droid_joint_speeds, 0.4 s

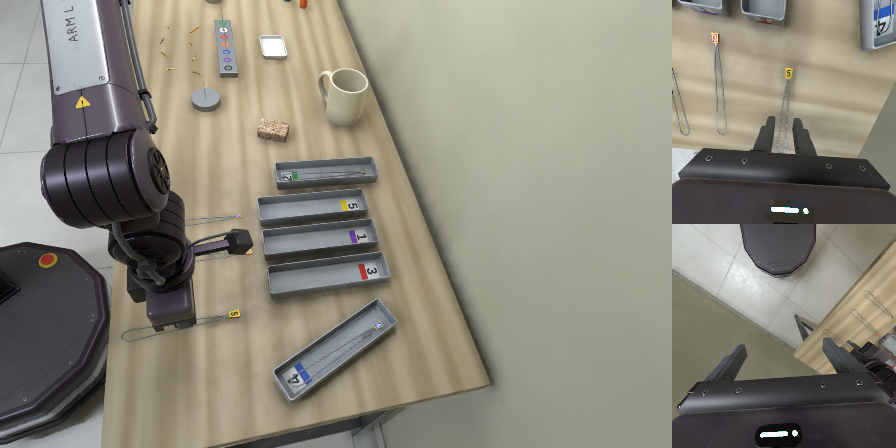R joints 156 -1 -137 103 -29 56 -164, 441 1 289, 0 0 -100, 0 100 0, 110. L joints 96 31 -113 71 -72 11 4, 580 222 53, 0 0 -100, 79 -61 0, 25. Torso joints 698. Camera 824 121 623, -24 52 -82, 79 59 14

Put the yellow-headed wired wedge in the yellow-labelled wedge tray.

[0.00, 0.00, 0.00, 0.00, 0.00, 0.00, 0.00, 0.00, -0.14, -0.06, -0.04, -0.14, 0.12, -0.02, -0.08, 0.77, 0.000]
